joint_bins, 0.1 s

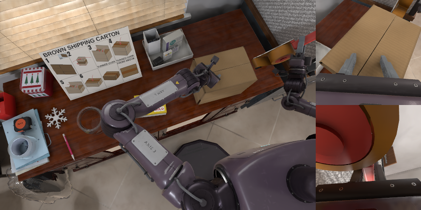R joints -9 61 -37 99 76 -6 94, 509 -471 290, 85 -35 39, 1 75 67, 22. L joints 91 34 -111 108 -24 -11 -87, 504 -66 209, 33 -64 -69, -89 -46 0, 56. Torso joints 764. Base. Camera 189 297 1065, 26 -8 -96, -28 -96 0

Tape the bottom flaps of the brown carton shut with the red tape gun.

125 121 135 129 123 131 124 0 128 128 128 128 128 128 128 130 128 128 128 128
